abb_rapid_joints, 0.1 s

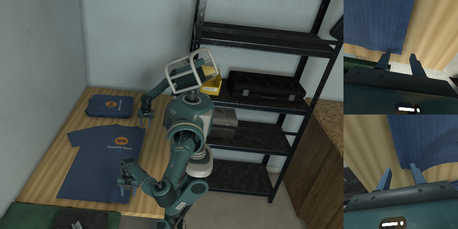R joints 60 81 -86 131 -111 74 -36, 295 -314 862, -1 0 -100, 100 -1 -1, 50. L joints 63 78 -89 131 68 -75 -34, 307 301 862, 1 1 -100, -100 1 -1, 50. Torso joints 417. Base. Camera 148 1272 2025, -2 -83 -55, -99 -4 9
T_ROB_R: MoveAbsJ [59.7,81.0,-85.8,131.3,-110.5,74.3,-36.4], vmax, fine, tool0;
T_ROB_R: g_MoveTo 49.8;
T_ROB_L: MoveAbsJ [63.2,77.5,-88.8,130.6,68.2,-75.1,-34.3], vmax, fine, tool0;
T_ROB_L: g_MoveTo 49.8;
Set_torso [417.2];
Set_base [0.0,0.0,0.0];

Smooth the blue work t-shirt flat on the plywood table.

T_ROB_R: MoveAbsJ [60.4,81.2,-85.0,131.6,-109.3,75.4,-36.6], vmax, fine, tool0;
T_ROB_L: MoveAbsJ [64.0,77.7,-88.0,130.9,69.5,-76.3,-34.6], vmax, fine, tool0;
Set_base [0.1,-0.1,0.0];
